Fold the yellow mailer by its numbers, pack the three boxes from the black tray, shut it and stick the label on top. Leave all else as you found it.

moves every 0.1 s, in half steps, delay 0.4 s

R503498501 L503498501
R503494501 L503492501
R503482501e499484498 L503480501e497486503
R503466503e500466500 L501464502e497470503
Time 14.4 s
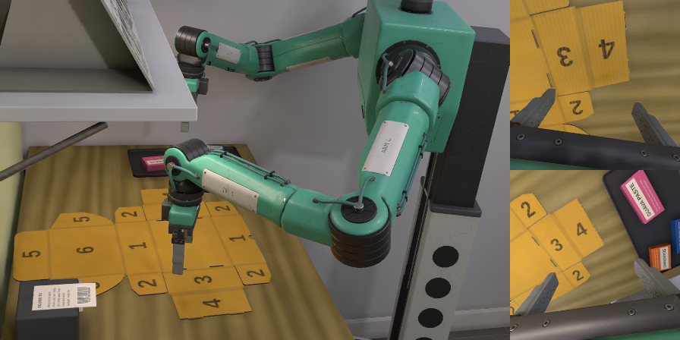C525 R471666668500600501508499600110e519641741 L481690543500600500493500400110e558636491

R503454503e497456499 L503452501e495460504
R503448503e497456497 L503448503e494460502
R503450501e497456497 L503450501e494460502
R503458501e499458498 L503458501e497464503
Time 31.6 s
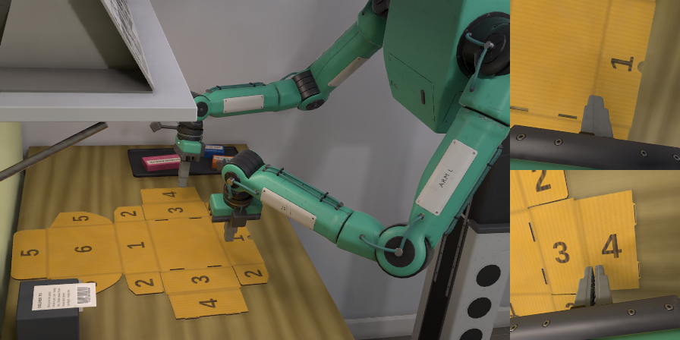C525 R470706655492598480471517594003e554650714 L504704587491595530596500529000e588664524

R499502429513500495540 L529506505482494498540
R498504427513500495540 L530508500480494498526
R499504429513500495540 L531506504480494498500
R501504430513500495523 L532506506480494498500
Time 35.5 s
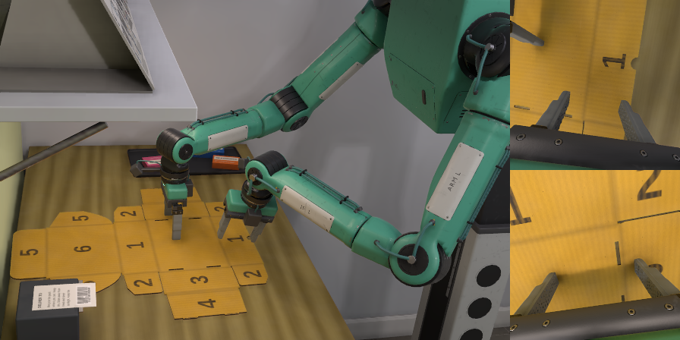C525 R468715617500600500473500596109e538653676 L508704588477594526596517524070e594665519

L517530500475482483500
L508528497478486484500
L503520497486492490500
L499514496492496496500
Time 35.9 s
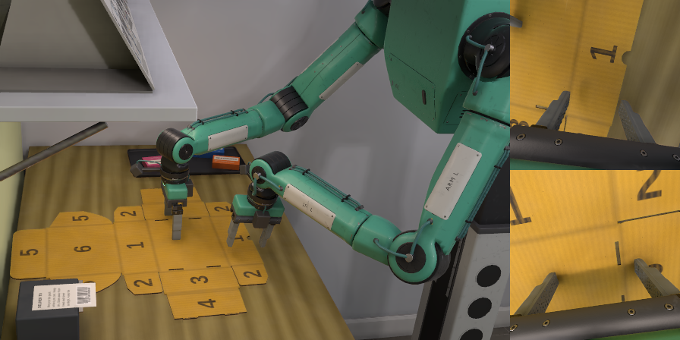C525 R468715617500600500473500596109e538653676 L515710590485598510594511533070e594667525

L490506495
L484502495
L486502496503500501500
L493500498506502504500
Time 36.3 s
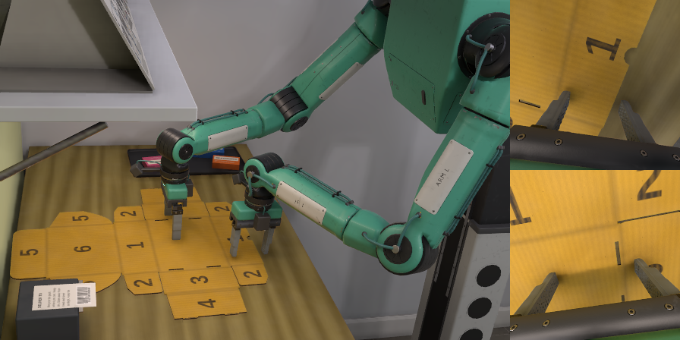C525 R468715617500600500473500596109e538653676 L516715589493600497592508539070e591667530

L496498499515502512500
L496496499527502518500
L496496499532502519500e547506458
L496494499532506519500
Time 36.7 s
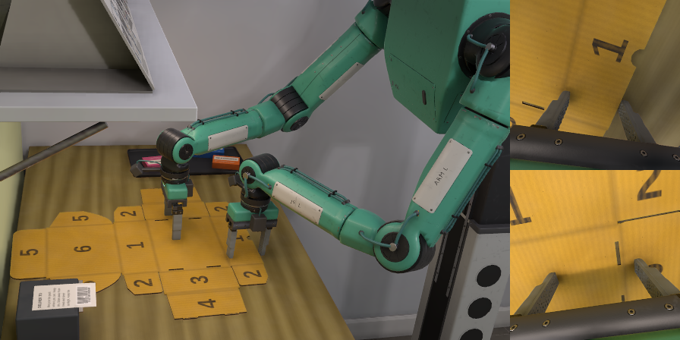C525 R468715617500600500473500596109e538653676 L514715589493600499592507539070e590666530

L494494502520516516500
L491492505510524516500
L493488504501522521500
L494480500495514527500
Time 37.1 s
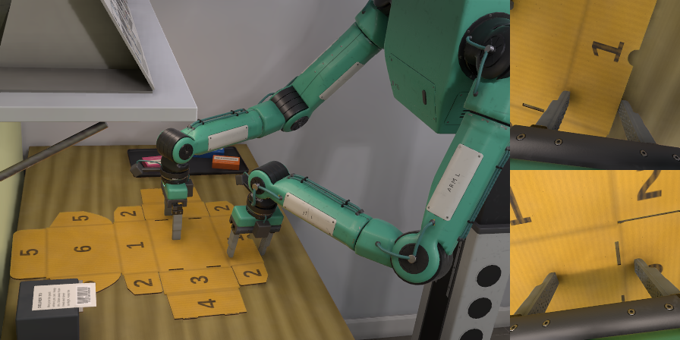C525 R468715617500600500473500596109e538653676 L514714589482596521592509538070e599668523

L489468498493506523500
L484460495494500515500e492496490
L484470495
L486488496498500505500
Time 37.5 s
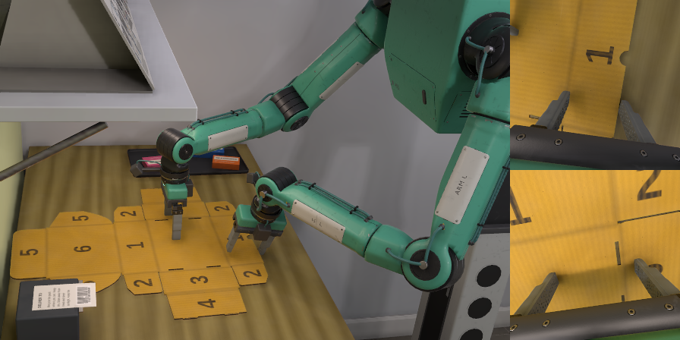C525 R468715617500600500473500596109e538653676 L514712590472592526594522524071e602667518

hold
hold
L485482499503502508500
L480466496504504511500
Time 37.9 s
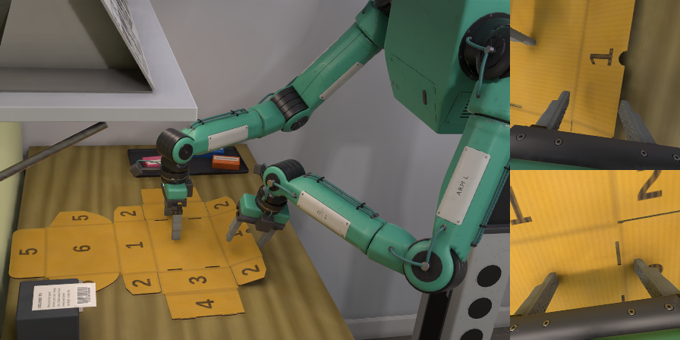C525 R468715616500600500474500597109e538653676 L513707589467592523593528523071e601667517

L470462493503502508500
L463470491502500499500
L456476490501498489500
L449486488501498485500
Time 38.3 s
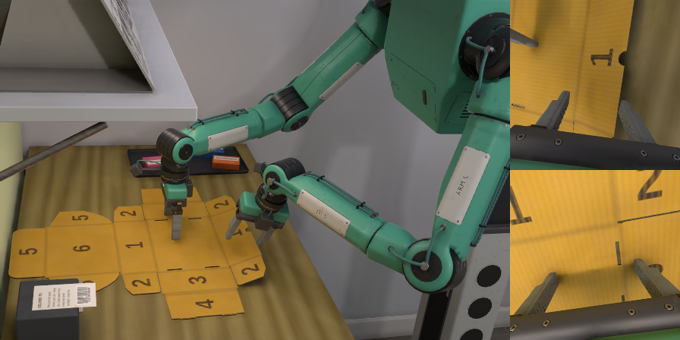C525 R468715616499600500474500597109e538653676 L512704589465590525593530521071e600666516

L438496481501498485500e440480510
L426506475502496487500e439476508
L418524471502494493500
L421544472501496497500
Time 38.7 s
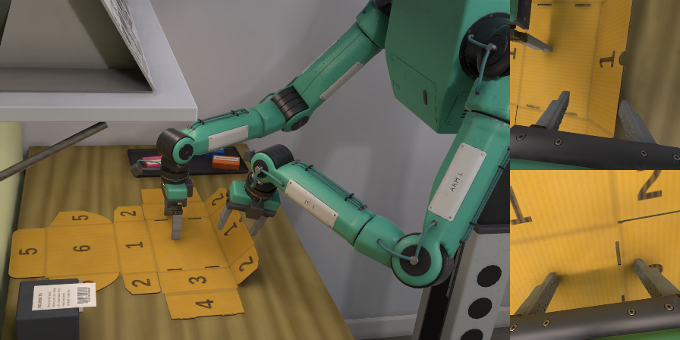C525 R468715616499600500474500597109e538653676 L506697588475593526596519522071e591664518

L435570478497498499500
L451582481497500499500
L482572491497500499500
R504516507503496501460 L517554500496500499460
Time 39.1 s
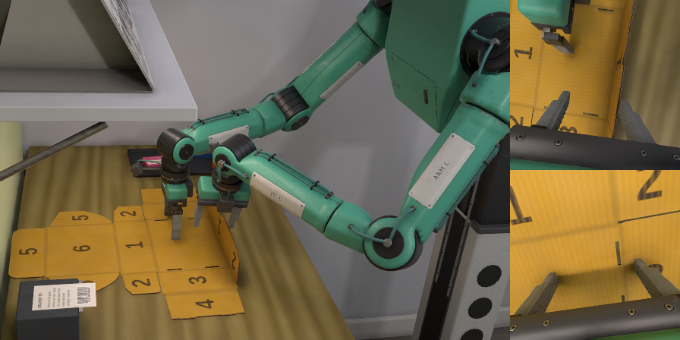C525 R468715616499600500474500597109e538653676 L490694583485594530597508524069e577658521

R499494522501496502460 L561538511497500497460
R492470545499498503460 L593530519498498494460e559532486
R488456563493500504460 L605524523499498492487e561530486
R487466574489500504460 L596520522501498489481
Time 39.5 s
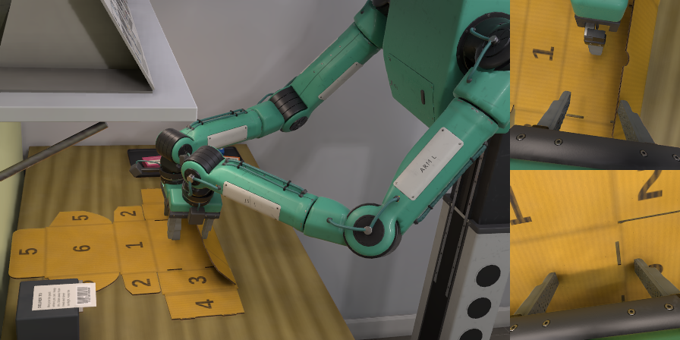C525 R468715616500600500474500597109e538653677 L480701581486594530597506524059e572655524

R485480579489502504460 L565518516501500491500
R484488584489502506500
R490494582487500506500
R499496577487500506500
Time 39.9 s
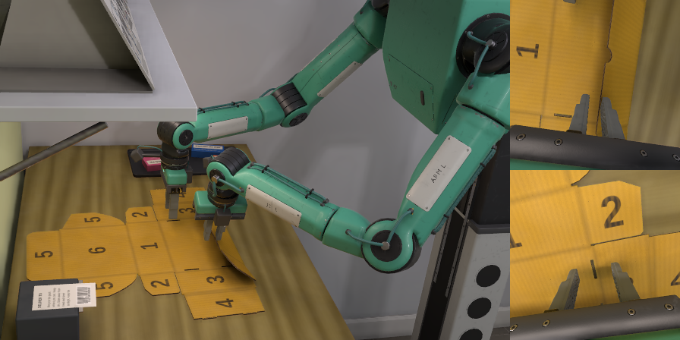C525 R466709629498600495474504596029e540653688 L498702585489595530596503526000e583661521

R524496570487502505500
R545496558486502503500e552496571
R535498534490500501500
R514498510496500501500
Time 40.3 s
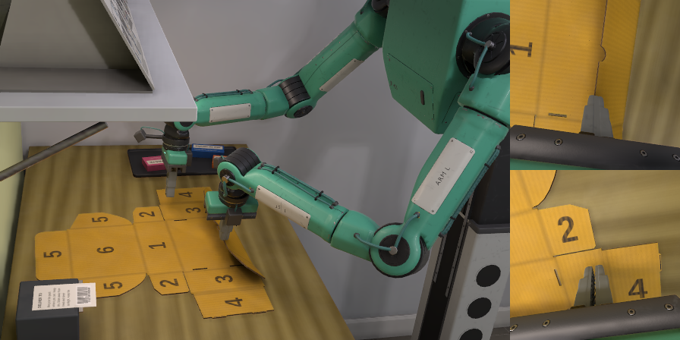C525 R463707647493599486474511596003e546651703 L501702585490595530597502526000e585662520

hold
L508514497
hold
R502500499
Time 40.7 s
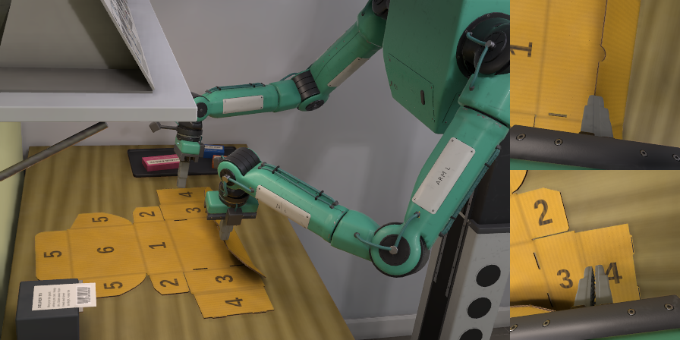C525 R469707655491597479474518595003e554651714 L501702586491595530597501526000e585662520

hold
R503500497
hold
R502500499
